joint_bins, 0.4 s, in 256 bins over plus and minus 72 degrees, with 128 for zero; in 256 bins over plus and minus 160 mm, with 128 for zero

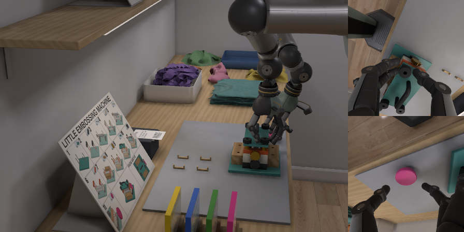R joints 81 31 -131 135 -73 -55 122, 323 -210 68, 33 -10 -94, 28 96 -1, 70, tips 0 -45 145, 23 103 129, 0 43 147, -23 101 131. L joints 94 19 -117 124 -66 -11 37, 356 73 135, 1 0 -100, 91 42 1, 28, tips 0 24 145, 23 -22 146, 0 -22 147, -23 -98 133. Torso joints 877. Base. Camera 337 1568 765, 19 -92 -35, -98 -21 -1

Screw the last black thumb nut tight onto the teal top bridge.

128 128 128 128 128 128 128 143 128 128 128 128 128 128 128 128 128 128 128 128 127 129 129 128 127 128 152 21 128 126 128 128 130 128 128 128 127 128 129 129 128 128 128 128
